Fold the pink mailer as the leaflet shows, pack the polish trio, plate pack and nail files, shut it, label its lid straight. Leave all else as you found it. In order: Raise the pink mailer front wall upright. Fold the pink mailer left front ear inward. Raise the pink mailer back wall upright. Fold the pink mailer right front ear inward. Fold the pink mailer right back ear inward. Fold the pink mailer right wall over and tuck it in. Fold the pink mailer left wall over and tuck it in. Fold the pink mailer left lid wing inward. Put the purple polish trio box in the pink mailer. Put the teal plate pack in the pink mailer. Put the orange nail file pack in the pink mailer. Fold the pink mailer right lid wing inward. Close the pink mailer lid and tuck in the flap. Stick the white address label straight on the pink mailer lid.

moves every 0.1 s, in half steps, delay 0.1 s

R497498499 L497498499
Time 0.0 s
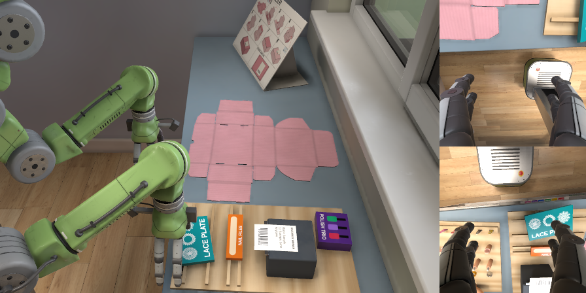C539 R480687391500600500507500600126t518426647i518574647m482574647r482426647e418640347 L454695474500600500493500400126t518574647i518426647m482426647r482574647e397649425

hold
Re500498500 Le503512501
R499500498
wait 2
L499500498
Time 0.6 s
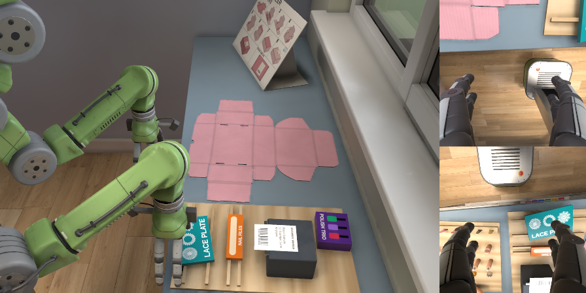C539 R480687391500600500507500600126t518426647i518574647m482574647r482426647e418639347 L454695474500600500494500400126t518574647i518426647m482426647r482574647e398651426

hold
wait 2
B500503500
B500509501
B499515501
B499521501
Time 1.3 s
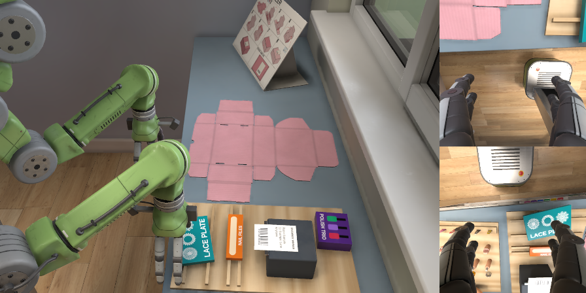C539 R480687393500600500506500600126t518426647i518574647m482574647r482426647e418639349 L454694476500600500494500400126t518574647i518426647m482426647r482574647e398651427

B499527501
B499533502
B498538503
B498542503
B498547502
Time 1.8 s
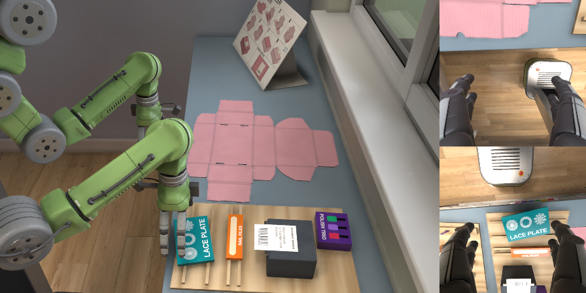C539 R480687411500600500506500600126t518426647i518574647m482574647r482426647e419639365 L454695494500600500494500400126t518574647i518426647m482426647r482574647e398651443

B498551503
B498554503
B498557503
B498559503
B497561504
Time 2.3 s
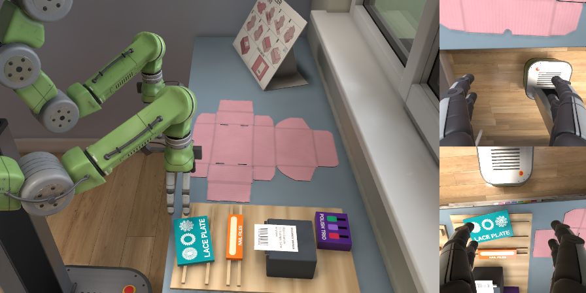C539 R480687442500600500505500600126t518426647i518574647m482574647r482426647e420639394 L454695525500600500495500400126t518574647i518426647m482426647r482574647e398651472

B497563504
B497564504
B498563504
B498563504
B498562504
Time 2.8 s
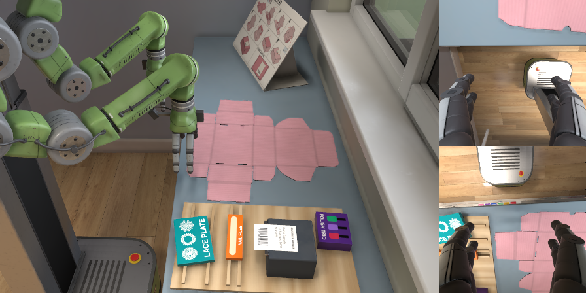C539 R480687478500600500503500600126t518426647i518574647m482574647r482426647e420639429 L452695561500600500497500400126t518574647i518426647m482426647r482574647e397651507

B497560504
B497557503
B498554503
B498551503
B498547503
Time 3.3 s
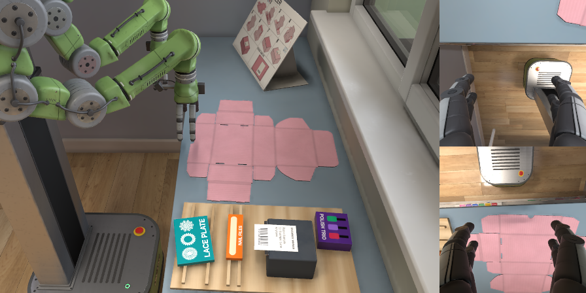C539 R480687512500600500502500600126t518426647i518574647m482574647r482426647e420639462 L450695594500600500498500400126t518574647i518426647m482426647r482574647e396651540

B498544502
B499539502
B499533502
B499527502
B499522501
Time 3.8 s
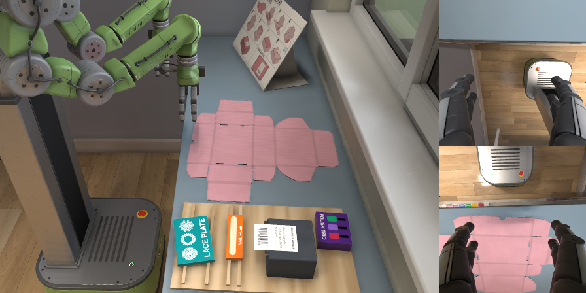C539 R479687534500600500501500600126t518426647i518574647m482574647r482426647e420639485 L449695616500600500499500400126t518574647i518426647m482426647r482574647e395651562

B499516501
B499510501
hold
hold
hold
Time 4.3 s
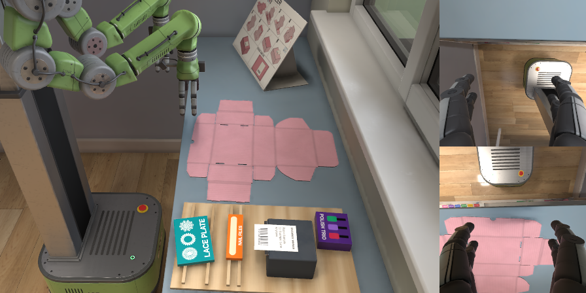C539 R479687541500600500501500600126t518426647i518574647m482574647r482426647e420639493 L448695622500600500499500400126t518574647i518426647m482426647r482574647e395651570

hold
hold
hold
hold
hold
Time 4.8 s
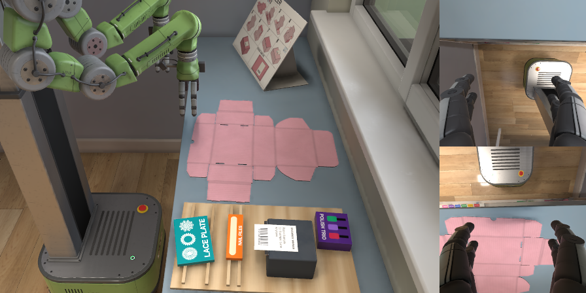C539 R479687540500600500501500600126t518426647i518574647m482574647r482426647e420639493 L449695622500600500499500400126t518574647i518426647m482426647r482574647e395651570

hold
hold
hold
hold
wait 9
R499498494499488498500t500505500i500495500m500495500r500505500 L523496473493526508500t500494500i500506500m500506500r500494500
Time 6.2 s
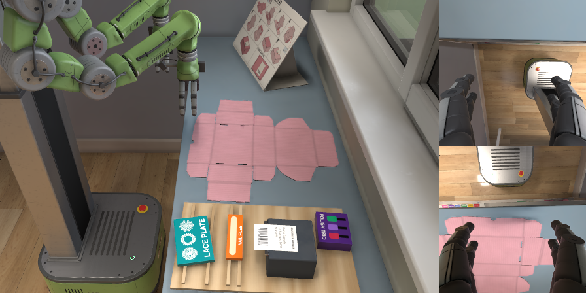C539 R479687540500600500501500600126t518426647i518574647m482574647r482426647e420639493 L449695622500600500499500400126t518574647i518426647m482426647r482574647e395651570

R501496488500474496500t500511500i500489500m500489500r500511500 L546492449486552516500t500489500i500511500m500511500r500489500
R503498488499470494500t500511500i500489500m500489500r500511500 L553490441486562516500t500488500i500512500m500512500r500488500
R503498488499470494500t500510499i500489499m500489499r500511499 L553492441487562511500t500491500i500511500m500511500r500489500
R500496487500470496500t500507500i500489500m500489500r500511500 L554492438491562504500t500494500i500511500m500511500r500489500
R500496487498470496500t500506500i500489500m500489500r500511500 L552490437493562499500t500495500i500511500m500511500r500489500
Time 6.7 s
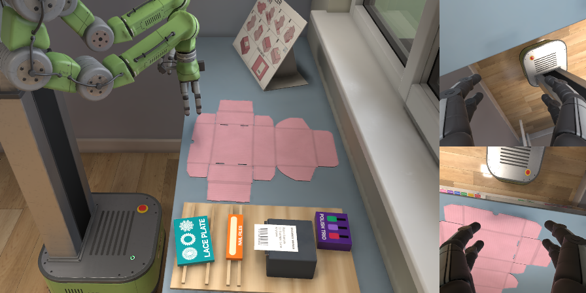C539 R480687538504600500480501598106t518438647i518561647m482561647r482439647e418639491 L459693610487599493458488410106t518561647i518439647m482439647r482561647e402647577

R503496488497470495500t500505500i500488500m500488500r500512500 L550490438494562496500t500495500i500511500m500511500r500489500
R503496488497470495500t500506500i500489499m500489499r500511499 L551490440494562496500t500493499i500511498m500511498r500489498
R501496488497470495500t500507500i500489494m500489494r500511494 L551490440496560491500t500492500i500511494m500511494r500489494
R500498487497470495500t500508500i500488488m500488488r500512488 L551492440498560483500t500492500i500512489m500512489r500488489
R500496487497470495500t500509498i500487485m500487485r500513485 L550492438498562479500t500491499i500513486m500513486r500487486
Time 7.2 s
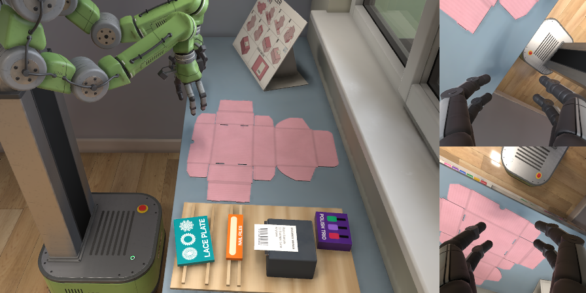C539 R481686535508600499452505588079t518448647i518544645m482544645r482456645e415639489 L474691593486599497415487450079t518551646i518456645m482456645r482544645e409646579

R501496488497470495500t500509494i500496493m500496493r500504493 L548490439497562481500t500491494i500504493m500504493r500496493
R501496488495470494500t500509491i500496494m500496494r500504494 L551490440498562487500t500491491i500504494m500504494r500496494
R503498488495472494500t500510489i500499498m500499498r500501498 L552490441498560492500t500491488
R503498488496472495500t500511492i500497499m500497499r500503499 L551492440498560496500t500490491i500503499m500503499r500497499
R503498488496470495500t500513498i500487495m500487495r500513495 L551492440499562498500t500487498i500513495m500513495r500487495
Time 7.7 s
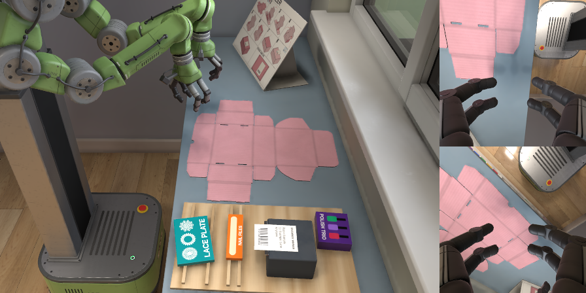C539 R482685532514599499430510571052t518463638i518531631m482531631r482469631e413639487 L489689577499600500400499506052t518537638i518468632m482468632r482532632e416651577

R501496488496470495500t500498500i500500499m500500499r500500499 L551490440499562498500t500501500i500500499m500500499r500500499
R500496487495470494500t500498496 L551490440499562498500t500501497i500498500m500498500r500502500
R501496488495470494500t500497497 L551490440499562498500t500503497
R501496488494472496500t500500497i500503501m500503501r500497501 L551490440498562501500
R501496488494472496500 L552490441498562501500t500500499
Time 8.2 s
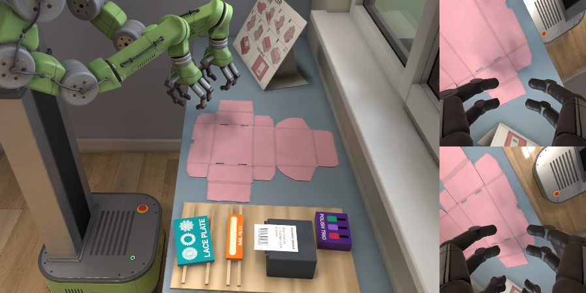C539 R483685528519598499413517547045t518469632i518530630m482530630r482470630e410638484 L503687560500600500421500562045t518531632i518470631m482470631r482530631e431649572

R501498488493470495500t500500499 L552490441499562498500
R501498488493470495500 L551490440499562498500t500500499
R501496488493472495500e489490492 L551490440499562498500
R501496488493472495500 L552490441499562498500
R501496488493472495500 L546490444499558498500
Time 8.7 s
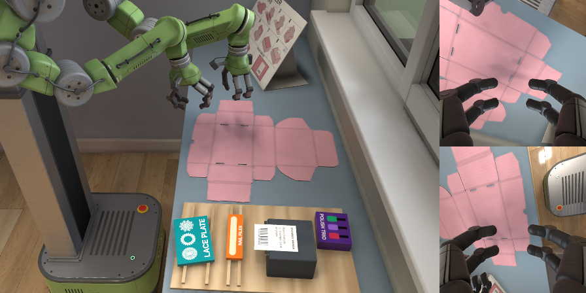C539 R484684525523597498405523520046t518469631i518531630m482531630r482469630e407637482 L518685543499600500469500595046t518531631i518470631m482470631r482530631e447644564

R501498493496484497500 L526492467499534498500
L506496490499512498500
L498498501
hold
hold
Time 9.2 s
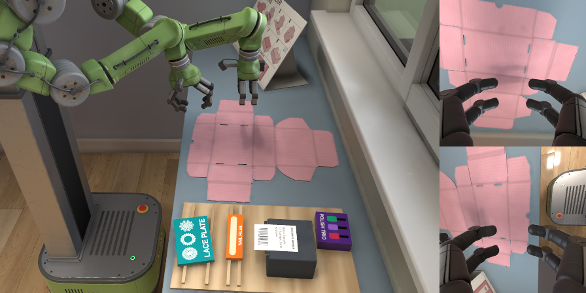C539 R484684523525597499404525507046t518469631i518531630m482531630r482469630e406636481 L525684535499600500497500600046t518531631i518470631m482470631r482530631e454640560

hold
L496498502
R496498502
hold
hold
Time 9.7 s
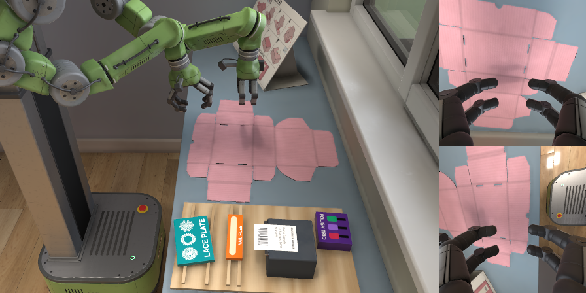C539 R484684524525597498404525507046t518469631i518531630m482531630r482469630e406636481 L524684536500600500497500600046t518531631i518470631m482470631r482530631e454640560

hold
R498504501 L498502501
R497514499e501514502 L498514501e501514502
R497528499e501530502 L498528501e501532502
R498542501e501542502 L498542501e500542500
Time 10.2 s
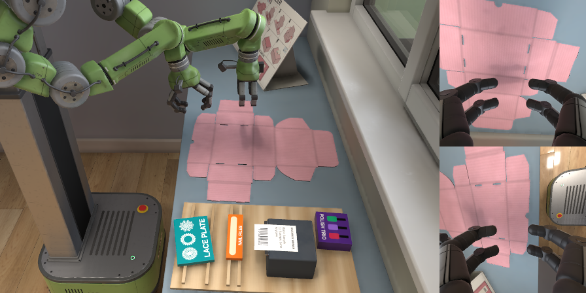C539 R484686524525597498404525507046t518469631i518531630m482531630r482469630e406638481 L524686536500600500497500600046t518531631i518470631m482470631r482530631e454641560

R500552500e500546500 L498550501e500544500
R500550500e500546500 L498550501e500544500
R497544499e500544500 L498544501e500544500
R498540501e501544502 L498540501e500542500
R498540501e501544502 L498540501e500542500
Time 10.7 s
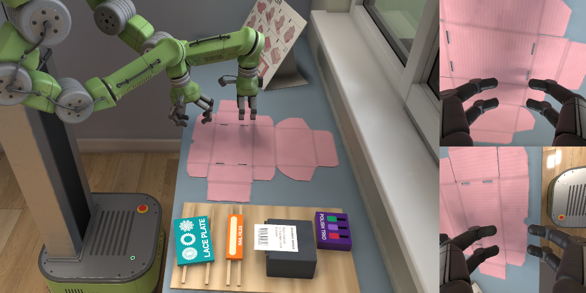C539 R484699524525597498404525507046t518469631i518531630m482531630r482469630e405650481 L524700536500600500497500600046t518531631i518470631m482470631r482530631e454653560

R498538501e501542502 L498538501e502542499
R498538501e501542502 L497536499e502542499
R497530499e503538501 L497530499e502538499
R497516499e503524501 L500516500e502524499
R498504501
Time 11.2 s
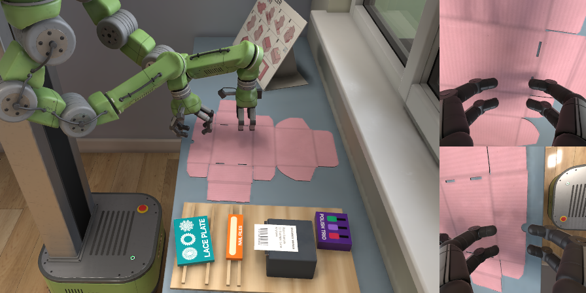C539 R484709524525597498404526507046t518469631i518531630m482531630r482469630e406661481 L524710536500600500497500600046t518531631i518470631m482470631r482530631e454665560

L498498501
hold
hold
R500502500 L497504499500502500500
R500514500 L497526499499512498500
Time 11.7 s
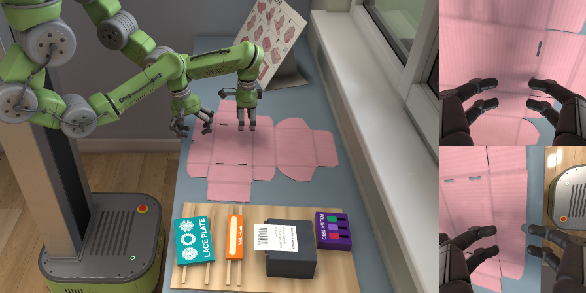C539 R484709524525597498404526507046t518469631i518531630m482531630r482469630e406662481 L524710536500600500497500600046t518531631i518470631m482470631r482530631e454666560

R498526501499498498500 L498546501499520498500
R498520501 L498544501500516500500
L500532500
L500526500
L498522501
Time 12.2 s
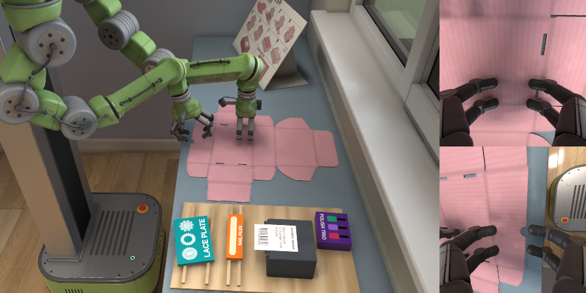C539 R484713524526597498404526506046t518469631i518531630m482531630r482469630e405664481 L525719536500600500508500600045t518531631i518470630m482470630r482530630e453668560

L496522502
Li500499501m500499501r500501501
hold
hold
Li500498502m500498502r500501502
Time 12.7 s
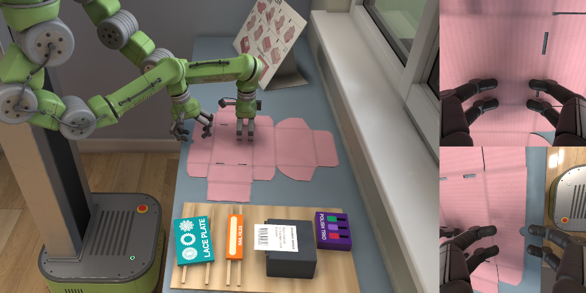C539 R484713524526596498404526506046t518469631i518531630m482531630r482469630e405664481 L525720536501600500508500600045t518531630i518470629m482470630r482530629e453668560

Lt500500502
Li500498503r500502502
hold
R503502501 Lt500500502r500502502
R504502500 Li500498503m500498503r500502503
Lm500497503
Lt500500502i500497503r500503503
Lt500500502i500497503
hold
R503508501499502498500 L494526501
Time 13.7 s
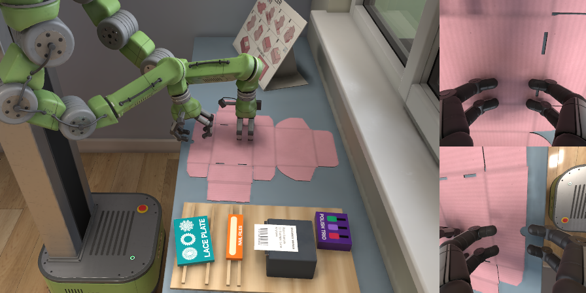C539 R484713524526596498404526506046t518469631i518531630m482531630r482469630e406664481 L525719536501600500508500600045t518531630i518470630m482470630r482530630e453668560

R501520502499502489500 L492534502i500497504
R501526502499502489500 L490538503m500496503r500504503
R502524499
R513516500499500498500 Li500496504
R526508498
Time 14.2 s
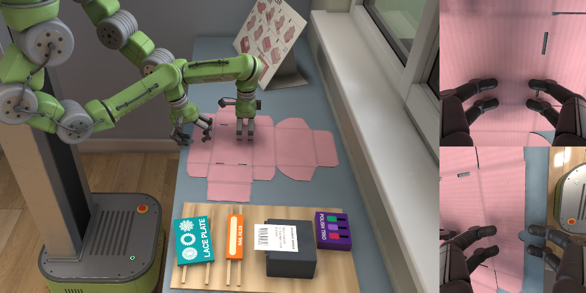C539 R484718524532595497406532508046t518469631i518531630m482531630r482469630e404666480 L525719536501600499508500600045t518531630i518470630m482470630r482530630e453669561

R525506497 Lr500505503
R519504497501500497500i500500501 Lt500500503
R514502497499500494500
R512496497497500490500i500496501m500496501 Li500495504
R512490497497500490500m500494501 Lm500495502
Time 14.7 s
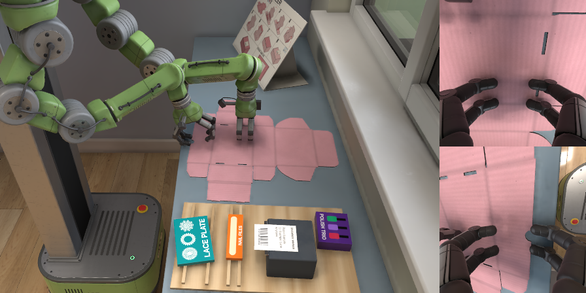C539 R487717524534594497406534507050t518469631i518535631m482535631r482469630e405666481 L525719536501600499508500600045t518531630i518470630m482470630r482530630e453668561

R513486498i500494500m500493500 Lr500506503
R513480498501500497500i500492499m500491499 Lt500501503m500495503
R515476499i500491498m500490498
R520472499i500490498m500489498 Li500495505
R523468498i500489497m500488497 Lr500507504
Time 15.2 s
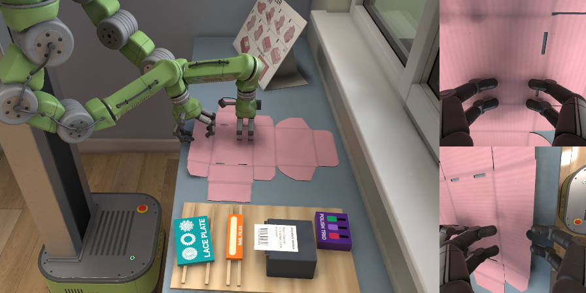C539 R488712524536593497407536507051t518469631i518536632m482536632r482469630e404666480 L525719536501600499508500600045t518530630i518469630m482469630r482530630e453668561

R528468498i500488497m500487497
R533470499500502500500i500487497m500486497
R537474498i500488497m500486497 Li500494504m500494502r500507503
R539478499500500500500i500489497m500487497 Lt500501502
R535490499 Lr500507503
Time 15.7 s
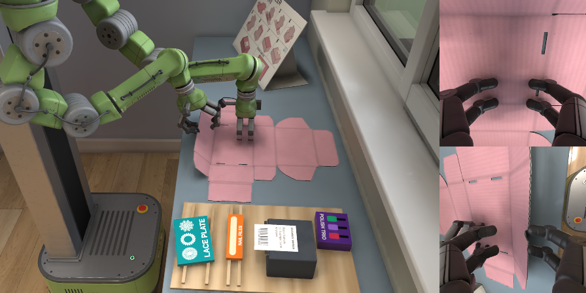C539 R492704523535593498407535507043t518469631i518528629m482529629r482469630e408663483 L525719536501600499508500600045t518531631i518470630m482469631r482530631e453668560

R528496498498502501500m500494500 Li500494504
R504498494500502504500i500504502m500504502 Lr500508503
R469500486502500508500i500507502m500508502
R447518468501500511500i500507502m500508502 Lt499502502
R442546446500500513500 Lt499502503i500494505
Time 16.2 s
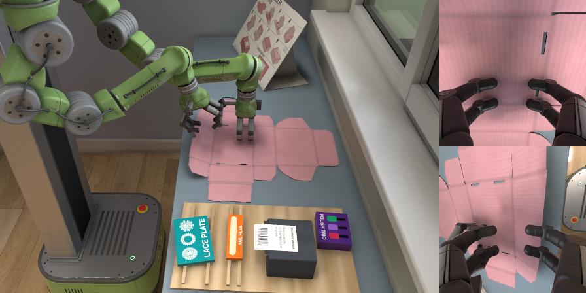C539 R491703521531595498405531508043t518469631i518528630m482527630r482469630e410662484 L525719536501600499508501600045t518530630i518469630m482469630r482530630e453669561

R458550450499500512500 Li500493505
R481528476 Lt500502503
R499508494m500501500 Lr500508504
Ri500501500 Lm500496503
Lr500509504
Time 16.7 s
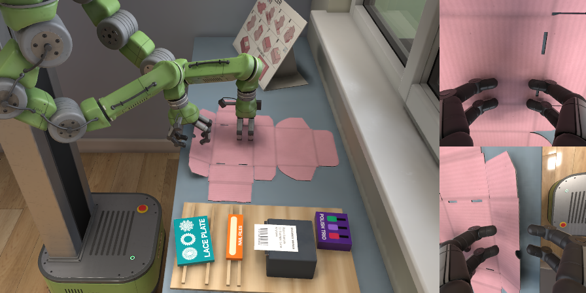C539 R483710513526597498404526508045t518469631i518530630m482530631r482469630e401663478 L525719536501600499508501600045t518531630i518469630m482469630r482531630e453668561

hold
Li500492505
Lt500503503
hold
R505502502 Lt501503503
hold
Li500491505
hold
R503502501
R504506498t500502500i500498500m500497500r500503500
R510524484t500504500i500495500m500495500r500505500 Lt500503503
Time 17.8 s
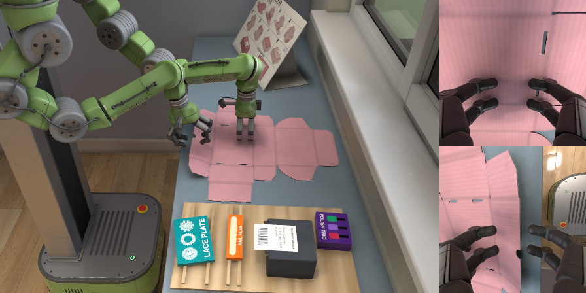C539 R483710513526597497404526508046t518469631i518531630m482531631r482469630e401663478 L525719536502600499508501600045t519531631i518470630m482469631r482531630e453669561

R518540469500498500500t500504500 Li500490505
R529534468t500503499i500497499m500497499r500503499e504506503
R537514480501500502500t500507498i500491497m500491497r500509497e520498508 Lt499503503m500495502
R533494490501500506500t500500499i500498500m500498500r500502500e530494512
R527482496501500511500t500503499i500493498m500493498r500507498e537486513 Le490512503
